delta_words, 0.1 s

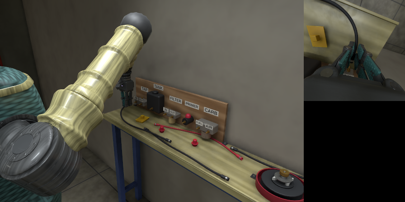R -159 490 1234, 0 100 -1, -69 1 72, 12. Camera 565, -1 36 93, 100 2 0

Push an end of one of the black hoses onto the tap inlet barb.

R down 2 cw 1 close 12
